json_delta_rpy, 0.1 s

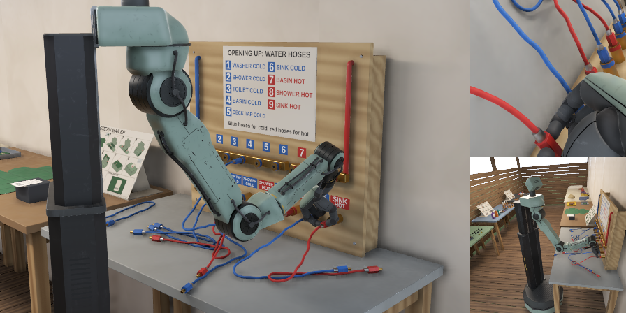R 623 273 101, 49 0 -87, -47 84 -27, 5, tips 23 38 128, 24 71 130, 8 54 75, -14 51 68. Base. Camera -115 -1353 683, 26 95 -20, 96 -26 -1

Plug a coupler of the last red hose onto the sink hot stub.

{"arm": {"position": {"x": 0.8, "y": 0.0, "z": 0.8}, "rotation": {"roll": -0.3, "pitch": 0.6, "yaw": 0.1}, "grip": 0.00}}
